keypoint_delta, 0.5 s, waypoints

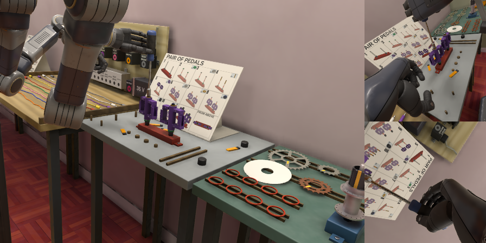R -109 94 1086, 99 16 5, -6 4 100, 23, tips 15 25 124, 22 61 124, 3 65 125, -12 65 121, -28 63 108. L -319 212 1157, 21 93 -29, -98 20 -4, 14, tips 18 -27 106, 17 -67 108, 6 -44 74, -10 -40 66, -21 -39 60. Base. Camera 390, 3 30 95, 100 -9 0

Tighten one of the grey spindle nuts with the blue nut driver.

R502500490499502531497501501t503540482i498481492m501489496r500496499 L501500499499499500499499500i501500500m500500500r500500500l500500500 B500500500
